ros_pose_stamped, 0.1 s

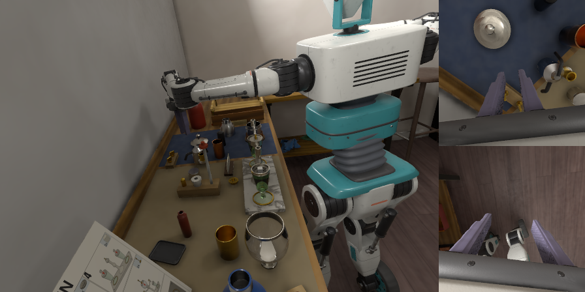R 401 -240 977, 0 1 -100, -51 -86 -1, 78. L 447 567 942, -1 -1 -100, -83 -55 1, 26. Base. Camera -685 569 1430, 87 -12 -47, -22 -96 -16
right_pose: {position: {x: 0.4006, y: -0.2404, z: 0.9768}, orientation: {x: -0.964, y: 0.266, z: 0.000, w: 0.003}}
right_gripper: {position: 0.0784}
left_pose: {position: {x: 0.4469, y: 0.5675, z: 0.9420}, orientation: {x: 0.881, y: -0.473, z: 0.000, w: 0.005}}
left_gripper: {position: 0.0258}
base: {forward: 0.0000, left: 0.0000, turn_left: 0.000}

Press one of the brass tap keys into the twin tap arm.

right_pose: {position: {x: 0.4005, y: -0.2403, z: 0.9770}, orientation: {x: -0.964, y: 0.266, z: 0.000, w: 0.003}}
left_pose: {position: {x: 0.4364, y: 0.6143, z: 0.9250}, orientation: {x: 0.895, y: -0.446, z: 0.000, w: -0.001}}
base: {forward: 0.0000, left: 0.0001, turn_left: 0.000}
